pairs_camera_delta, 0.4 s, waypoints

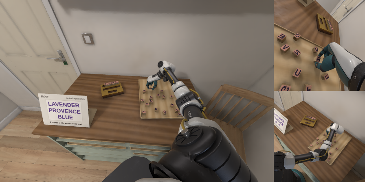R 118 -23 845, -1 72 69, -98 -14 13, 9, tips 15 30 124, 15 64 125, 6 44 67, -10 40 59, -21 39 54. Base. Head -40 42. Camera 1470, 1 -72 -69

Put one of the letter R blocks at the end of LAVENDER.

position x=-22 y=-40 z=-18 rotation rx=+0.3 ry=+8.0 rz=+10.6 grip=-9 thumb thumb_x=+1 thumb_y=+14 thumb_z=-4 index index_x=+2 index_y=-14 index_z=-5 middle middle_x=+0 middle_y=+0 middle_z=-3 ring ring_x=+0 ring_y=+1 ring_z=-2 little little_x=+0 little_y=+1 little_z=-2 | base forward=+0 left=+0 turn_left=+0.0 | head pan=+0.2 tilt=-0.1
